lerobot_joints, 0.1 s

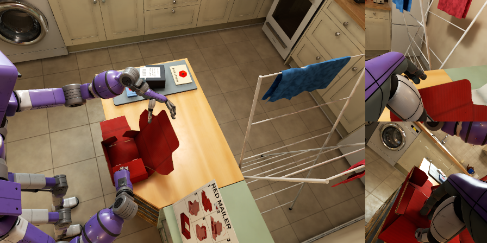R joints 49 35 -14 105 87 -83 -62, 461 -128 889, 13 28 -95, 0 96 28, 24, tips 15 27 124, 21 66 126, 4 66 125, -12 66 122. L joints 85 15 -22 73 57 -71 33, 681 41 1050, -3 -70 -71, -100 8 -3, 92, tips 15 7 125, 21 -100 126, 4 -100 125, -13 -100 122. Torso joints 415. Base. Camera 486 -489 1986, 26 45 -86, 94 -33 11
{"right_j1.pos": 49.0, "right_j2.pos": 34.7, "right_j3.pos": -13.8, "right_j4.pos": 104.6, "right_j5.pos": 86.6, "right_j6.pos": -83.5, "right_j7.pos": -62.0, "right_grip.pos": 25, "right_thumb_x.pos": 14.8, "right_thumb_y.pos": 27.3, "right_thumb_z.pos": 124.1, "right_index_x.pos": 20.9, "right_index_y.pos": 66.3, "right_index_z.pos": 125.8, "right_middle_x.pos": 4.1, "right_middle_y.pos": 65.7, "right_middle_z.pos": 125.0, "right_ring_x.pos": -12.4, "right_ring_y.pos": 66.2, "right_ring_z.pos": 121.8, "left_j1.pos": 85.0, "left_j2.pos": 15.3, "left_j3.pos": -22.3, "left_j4.pos": 72.9, "left_j5.pos": 57.0, "left_j6.pos": -71.2, "left_j7.pos": 32.5, "left_grip.pos": 96, "left_thumb_x.pos": 14.6, "left_thumb_y.pos": 6.5, "left_thumb_z.pos": 124.6, "left_index_x.pos": 20.6, "left_index_y.pos": -100.5, "left_index_z.pos": 125.5, "left_middle_x.pos": 4.1, "left_middle_y.pos": -100.3, "left_middle_z.pos": 125.2, "left_ring_x.pos": -12.5, "left_ring_y.pos": -100.0, "left_ring_z.pos": 122.0, "t1.pos": 415.4, "forward.pos": 0.0, "left.pos": 0.0, "turn_left.pos": 0.0}

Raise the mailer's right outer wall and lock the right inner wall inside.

{"right_j1.pos": 48.7, "right_j2.pos": 34.6, "right_j3.pos": -14.0, "right_j4.pos": 104.3, "right_j5.pos": 86.0, "right_j6.pos": -83.2, "right_j7.pos": -62.2, "right_grip.pos": 23, "right_thumb_x.pos": 15.2, "right_thumb_y.pos": 28.0, "right_thumb_z.pos": 123.8, "right_index_x.pos": 20.9, "right_index_y.pos": 63.0, "right_index_z.pos": 125.2, "right_middle_x.pos": 4.2, "right_middle_y.pos": 65.9, "right_middle_z.pos": 125.0, "right_ring_x.pos": -12.4, "right_ring_y.pos": 66.0, "right_ring_z.pos": 121.9, "left_j1.pos": 82.6, "left_j2.pos": 15.6, "left_j3.pos": -22.2, "left_j4.pos": 74.5, "left_j5.pos": 56.8, "left_j6.pos": -70.6, "left_j7.pos": 32.6, "left_grip.pos": 96, "left_thumb_x.pos": 14.3, "left_thumb_y.pos": 5.7, "left_thumb_z.pos": 124.7, "left_index_x.pos": 20.6, "left_index_y.pos": -100.5, "left_index_z.pos": 125.5, "left_middle_x.pos": 4.1, "left_middle_y.pos": -100.1, "left_middle_z.pos": 125.2, "left_ring_x.pos": -12.5, "left_ring_y.pos": -100.1, "left_ring_z.pos": 122.0, "t1.pos": 415.2, "forward.pos": 0.0, "left.pos": 0.0, "turn_left.pos": 0.0}
